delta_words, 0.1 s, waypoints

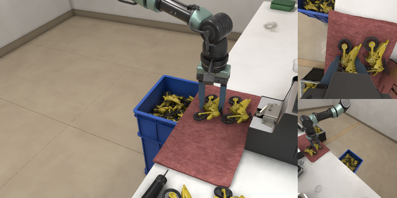R 130 543 631, 0 100 0, 91 1 -41, 44. Camera 1314, -6 62 78, 100 9 0

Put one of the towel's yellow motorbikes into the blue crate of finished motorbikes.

R left 1 up 3 tipaway 0 close 6
